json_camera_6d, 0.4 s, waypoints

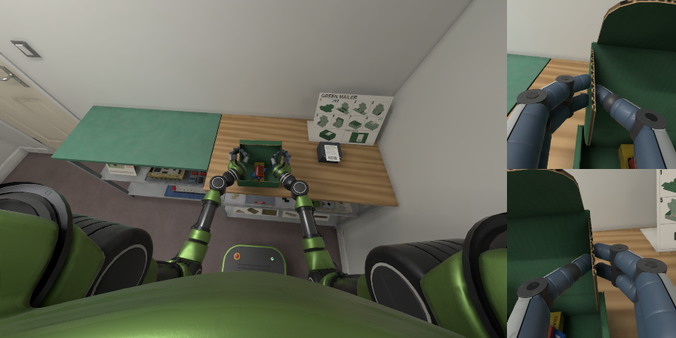R 140 -81 868, 6 -77 64, 100 5 -3, 0, tips 0 -5 144, 12 9 146, -12 9 145. L -70 -93 874, 6 -77 64, 100 5 -3, 0, tips 0 7 144, 12 -8 146, -12 -8 146. Base. Camera 1702, 0 -50 -87
{"right": {"position": [0.140, -0.081, 0.868], "rotation": [0.010, -0.638, -0.770, 0.998, 0.053, -0.031], "gripper": 0.000, "thumb": [0.000, -0.005, 0.144], "index": [0.012, 0.009, 0.146], "middle": [-0.012, 0.009, 0.145]}, "left": {"position": [-0.070, -0.093, 0.874], "rotation": [0.010, -0.638, -0.770, 0.998, 0.053, -0.030], "gripper": 0.000, "thumb": [0.000, 0.007, 0.144], "index": [0.012, -0.008, 0.146], "middle": [-0.012, -0.008, 0.146]}, "base": [0.000, 0.000, 0.000]}

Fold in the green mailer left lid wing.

{"right": {"position": [0.138, -0.073, 0.869], "rotation": [0.011, -0.638, -0.770, 0.998, 0.055, -0.032], "gripper": 0.000, "thumb": [0.000, 0.006, 0.138], "index": [0.012, -0.005, 0.141], "middle": [-0.012, -0.002, 0.140]}, "left": {"position": [-0.068, -0.085, 0.875], "rotation": [0.010, -0.640, -0.768, 0.998, 0.054, -0.033], "gripper": 0.000, "thumb": [0.000, -0.005, 0.139], "index": [0.012, 0.005, 0.140], "middle": [-0.012, 0.006, 0.140]}, "base": [0.000, 0.000, 0.000]}
